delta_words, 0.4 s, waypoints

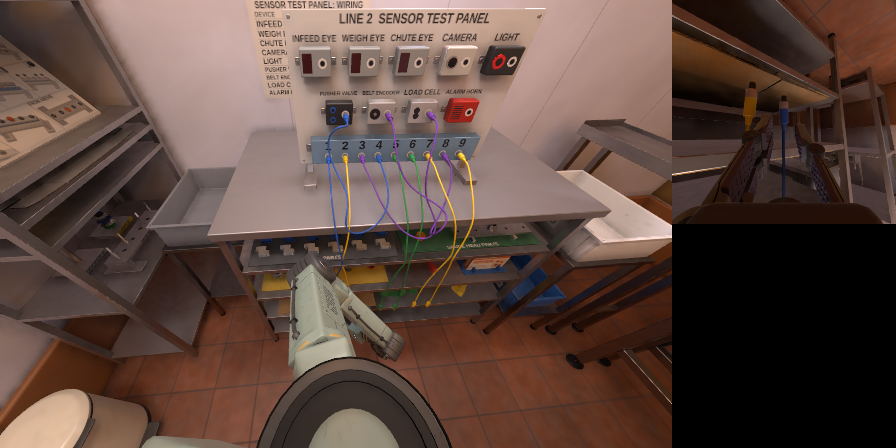R 19 872 374, -61 50 61, -70 1 -71, 28. Base. Head 10 45. Camera 1313, 0 71 71, 100 0 0

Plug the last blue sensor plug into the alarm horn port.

R left 23 down 19 away 23 tipnear 1 tipleft 1 B500500500 E500500
